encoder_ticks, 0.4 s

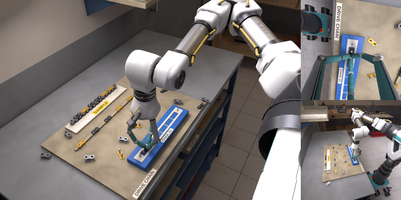R joints 113 48 -104 141 96 -79 113, 413 -112 54, 1 2 -100, 93 -37 0, 2, tips 0 -8 199, 7 4 200, -6 3 199. Torso joints 278. Base. Camera 104 314 694, 43 -63 -65, -84 -54 -3
3338,2593,859,3658,3140,1145,3339,2,0,-8,199,7,4,200,-6,3,199,278,0,0,2048

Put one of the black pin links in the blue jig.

3329,2611,861,3662,3134,1161,3323,0,0,-5,198,4,1,198,-1,1,198,278,0,0,2048
